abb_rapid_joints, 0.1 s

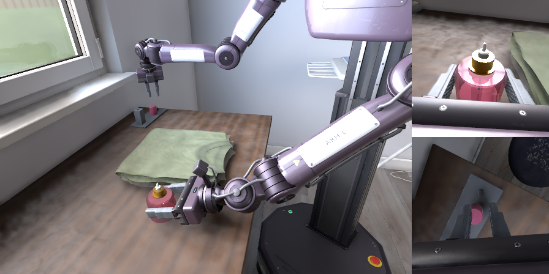R joints 9 32 55 64 23 -89 37, 257 -756 100, -10 -17 -98, -87 49 0, 26. L joints 41 -8 -86 28 11 21 -129, 591 -202 41, 52 -81 -25, -84 -54 0, 67. Torso joints 790. Base. Camera 772 209 449, -56 -67 -49, -74 67 -7
T_ROB_R: MoveAbsJ [9.2,31.7,54.8,63.7,22.9,-89.2,37.1], vmax, fine, tool0;
T_ROB_R: g_MoveTo 25.6;
T_ROB_L: MoveAbsJ [40.8,-8.1,-86.3,27.7,11.4,21.3,-129.2], vmax, fine, tool0;
T_ROB_L: g_MoveTo 67.3;
Set_torso [790.4];
Set_base [0.0,0.0,0.0];

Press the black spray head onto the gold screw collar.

T_ROB_R: MoveAbsJ [9.4,31.7,54.8,63.1,22.8,-88.6,37.2], vmax, fine, tool0;
T_ROB_L: MoveAbsJ [40.8,-8.1,-86.3,27.7,11.4,21.2,-129.2], vmax, fine, tool0;
T_ROB_L: g_MoveTo 57.4;
Set_base [0.0,-0.1,0.0];
